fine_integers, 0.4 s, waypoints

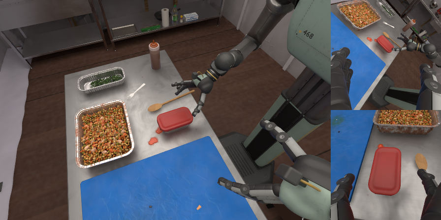R 492 -155 150, 76 13 -64, 17 -99 -1, 122, tips 0 -71 145, 23 102 129, 0 69 147, -23 102 129. L 528 210 418, 17 -78 -60, -76 -49 43, 126, tips 0 76 145, 23 -74 147, 0 -74 147, -23 -74 147. Camera 724 278 772, -17 -56 -81, -94 34 -4
49159,-15489,14967,-27622,-2228,-13018,12201,0,-7106,14518,2303,10246,12903,0,6865,14706,-2303,10246,12903,52804,20982,41817,21248,-8907,6554,12610,0,7575,14485,2303,-7410,14652,0,-7410,14652,-2303,-7410,14652

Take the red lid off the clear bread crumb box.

47871,-13776,10832,-28226,48,-13697,12210,0,-7038,14541,2303,10306,12956,0,6893,14698,-2303,10306,12956,52831,21030,41812,21256,-8916,6562,12610,0,7575,14485,2303,-7410,14652,0,-7410,14652,-2303,-7410,14652
